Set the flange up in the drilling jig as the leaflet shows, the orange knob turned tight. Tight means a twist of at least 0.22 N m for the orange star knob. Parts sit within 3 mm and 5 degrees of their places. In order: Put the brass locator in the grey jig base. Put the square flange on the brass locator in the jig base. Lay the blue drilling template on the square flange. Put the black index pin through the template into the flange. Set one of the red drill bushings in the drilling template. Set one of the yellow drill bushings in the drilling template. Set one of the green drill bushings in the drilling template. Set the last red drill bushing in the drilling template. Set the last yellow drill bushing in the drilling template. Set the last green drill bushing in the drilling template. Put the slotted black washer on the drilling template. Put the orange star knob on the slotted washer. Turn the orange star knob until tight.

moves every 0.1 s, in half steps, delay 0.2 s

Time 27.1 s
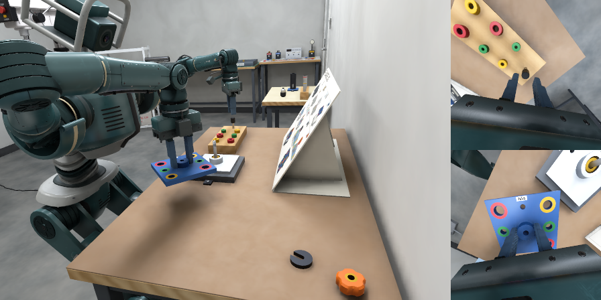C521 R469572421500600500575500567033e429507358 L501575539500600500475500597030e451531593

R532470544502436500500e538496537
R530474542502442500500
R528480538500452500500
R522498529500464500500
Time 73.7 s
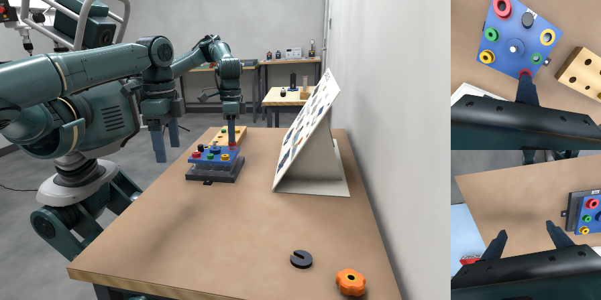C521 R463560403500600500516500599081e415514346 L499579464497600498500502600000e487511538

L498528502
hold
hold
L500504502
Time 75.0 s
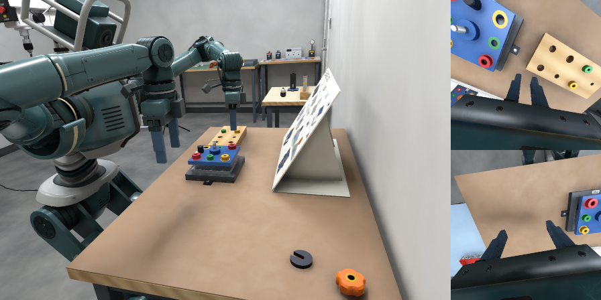C521 R464560403500600501516499599081e414514346 L502576493498600499500501600025e476513567

L511516606502500498500e447540570
L510520596e448536560
L505526564
L503532534502500500500
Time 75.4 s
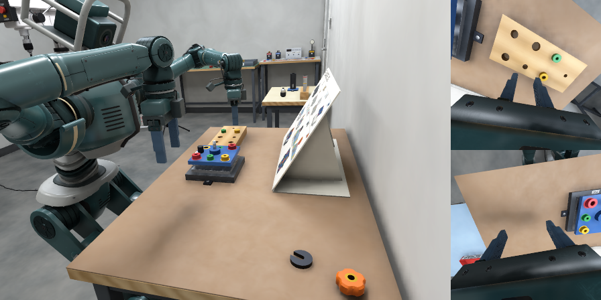C521 R464560403500600501516499599081e414514346 L504579517500600499500501600034e464522583

L502522512
hold
hold
hold
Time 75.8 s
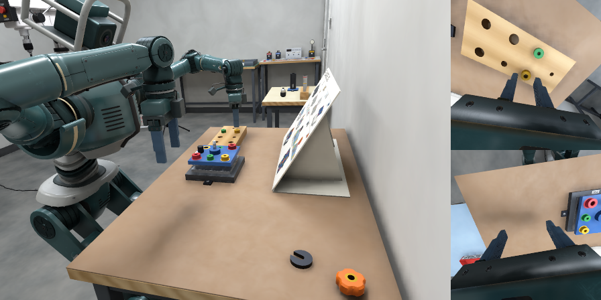C521 R464560403500600500516500599081e414514346 L505584524500600500500500600034e462525585

hold
L502512500
L502526500
L502530500
L500526500
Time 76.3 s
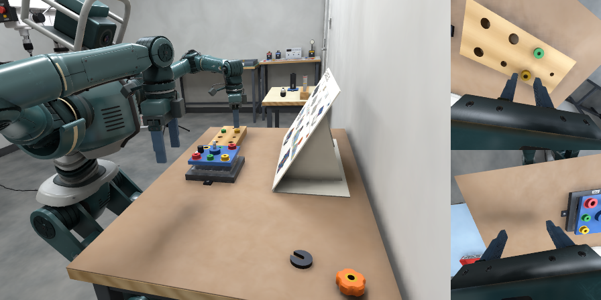C521 R464560403500600500516500599081e414514346 L505586524500600500500500600034e462525585

L500516500
L500506500
hold
L500500500500500500467
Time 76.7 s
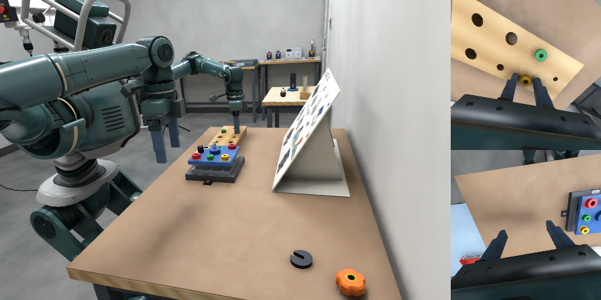C521 R464560403500600500516500599081e415514346 L505590524500600500500500600034e463527585

hold
hold
hold
hold
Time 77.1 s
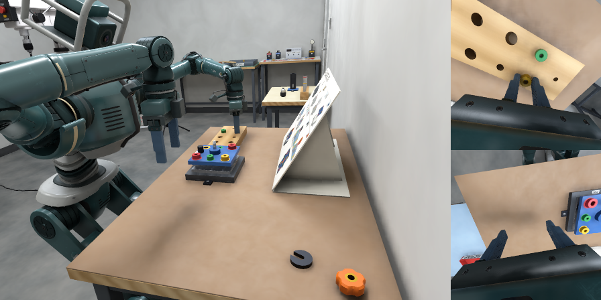C521 R464560403500600500516500599081e415514346 L505590524500600500500500600022e462527585

hold
L500480500
L498458498
L492442483
L483438466
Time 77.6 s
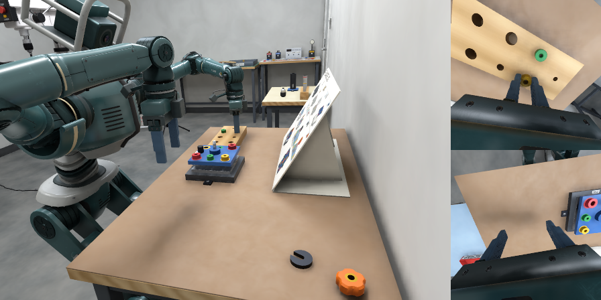C521 R464560403500600500516500599081e415514346 L505587523500600500500500600021e462526585

L471448441e522462471
L461466423e531456459
L457480413e535456451
L455488411e538460440
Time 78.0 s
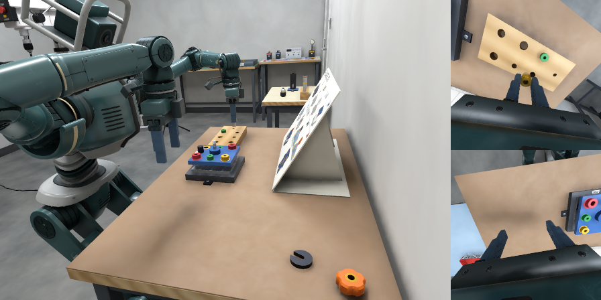C521 R464560403500600500516500599081e415514346 L500576514500600500500500600021e466518579

L455492409e537464436
L455494411e535464432
L457494411
L457496411
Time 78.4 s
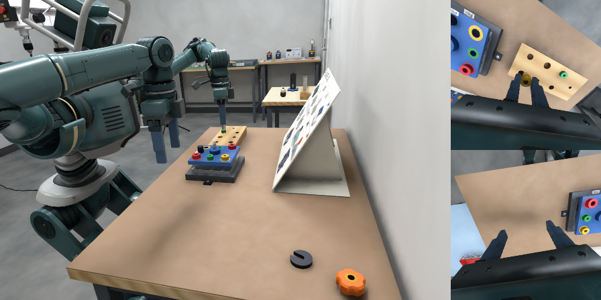C521 R464560403500600500516500599081e415514346 L490573494500600500500500600021e475509565

L458500417
L463504426e520478425
L475516449
L488524471
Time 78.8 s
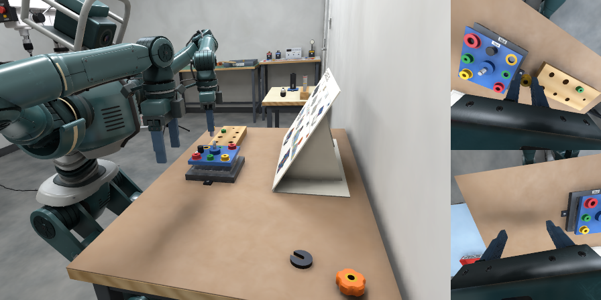C521 R464560402500600500516500599081e415514346 L481573475500600500500500600021e481503547

L497518490
L500506498
hold
hold
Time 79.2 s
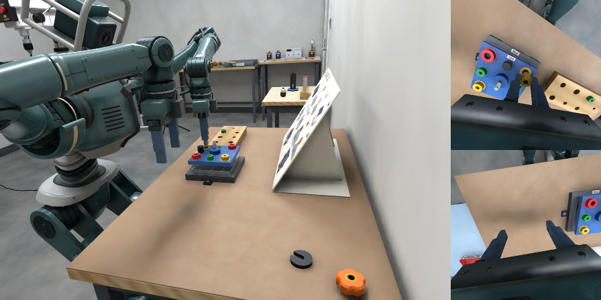C521 R464560403500600500516500599081e415514346 L478576470500600500500500600021e483504543

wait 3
L500506498
L498514498500500502500
L498516498
L500512500500500502500
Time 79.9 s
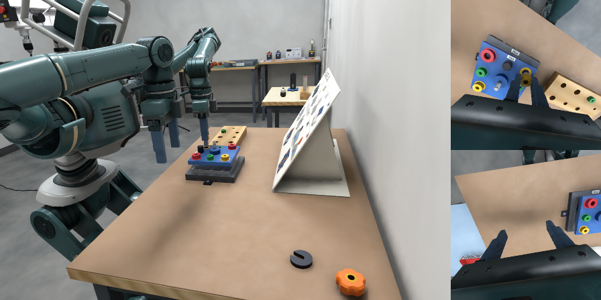C521 R464560403500600500516500599081e414514346 L478577470500600500500500600021e483504543

L500510500
L500514500
hold
L500508502
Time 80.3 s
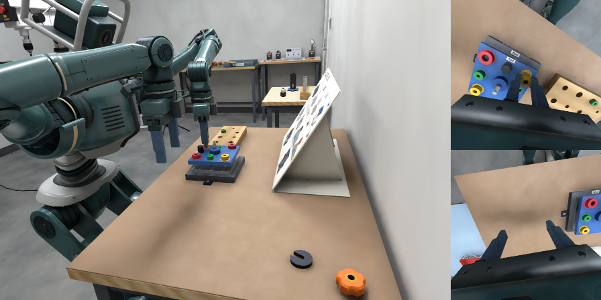C521 R464560403500600500516500599081e414514346 L478580469499600500500500600021e484506542

L500508502
hold
L500508502500500500510
L500508502500500500509
hold
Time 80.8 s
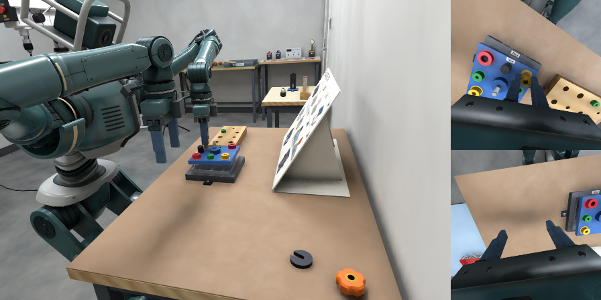C521 R464560403500600500516500599081e414514346 L478580469499600500500500600022e484506542

hold
L500498500
L500488500500500498500
L500478500497500496500
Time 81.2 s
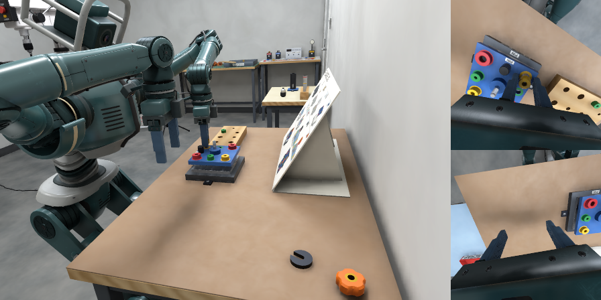C521 R464560403500600500516500599081e414514346 L478581470499600500500500600030e484506542

L500476500495500497500
L500478500495500497500
L500486500
hold
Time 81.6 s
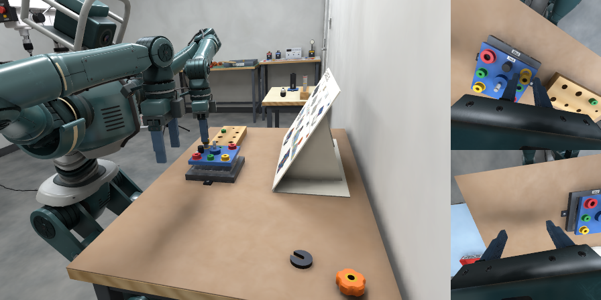C521 R464560403500600500516500599081e415514346 L478576470501600497500503600030e482504544

hold
L500500500500500500470
hold
hold
hold
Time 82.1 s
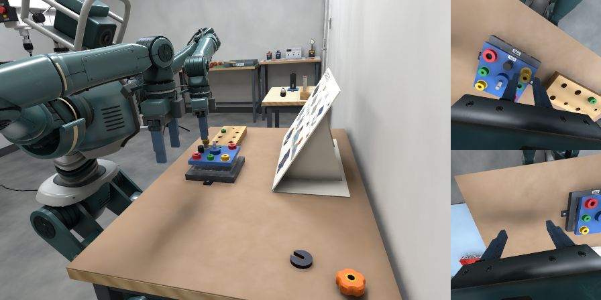C521 R464560403500600500516500599081e415514346 L478575470501600497500503600016e482504545

hold
hold
L500502500
L500512500e500498498
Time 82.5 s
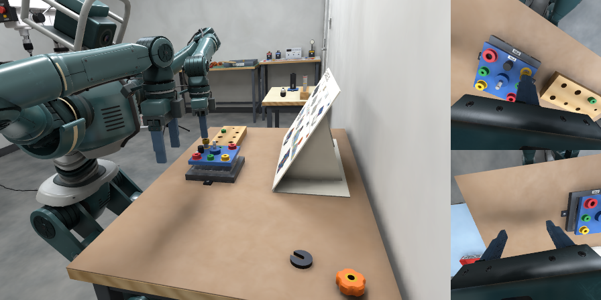C521 R464560403500600500516500599081e415514346 L478575470501600497500503600000e482504545

L500524500
L500528500
L502534498
L504540497
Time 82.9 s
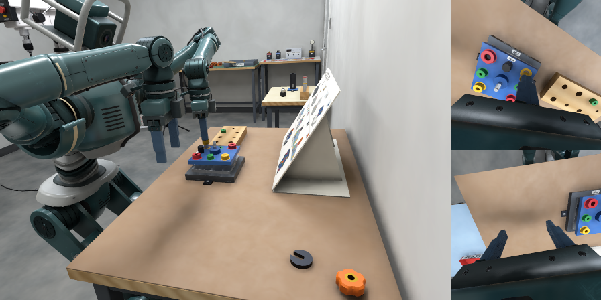C521 R463560403500600500516500599081e415514346 L478578470502600497500503600000e483504544

L502544498
L502538498
hold
hold
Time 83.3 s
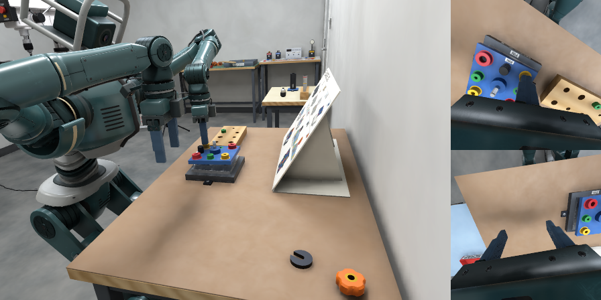C521 R463560403500600500516500599081e415514346 L478581470502600497500503600000e484506543

L502504498
L503482504500500502510
L511466533500500500508e480490543
L516464570500500500513e469496579
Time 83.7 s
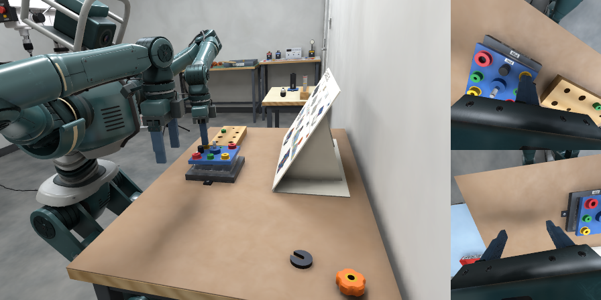C521 R464560402500600501516499599081e414514346 L478579471501600497500503600003e483506544

L521480594e463516598
L525496604502500502511e458532603
L525504608e452542600
L525508608502500500506e445546595
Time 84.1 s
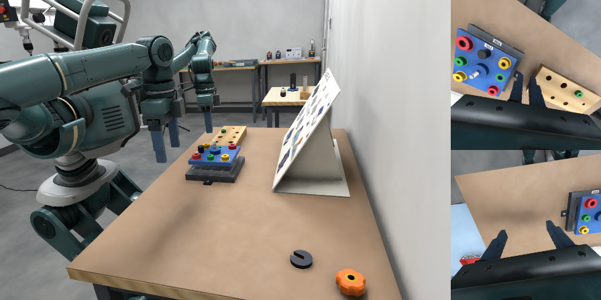C521 R464560403500600500516499599081e414514346 L483575489501600497500503600018e475509564

L525510608504500499500
L523512606504500501506
L525514602
L523520594
